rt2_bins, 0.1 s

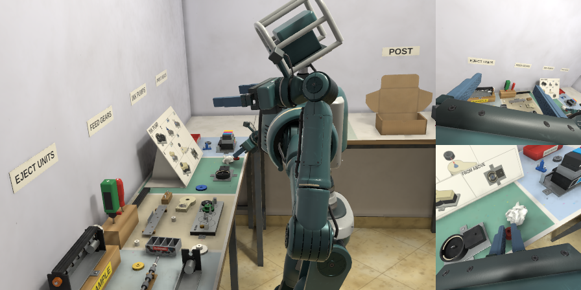R 283 -654 61, 71 -28 -65, -37 -93 0, 13. L 217 312 561, 90 -43 -12, -43 -90 3, 110. Base. Camera 141 1297 780, 11 -94 -32, -99 -10 -6

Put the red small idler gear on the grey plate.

0 131 146 130 128 128 142 255 128 128 128 128 128 128 0 128 128 128
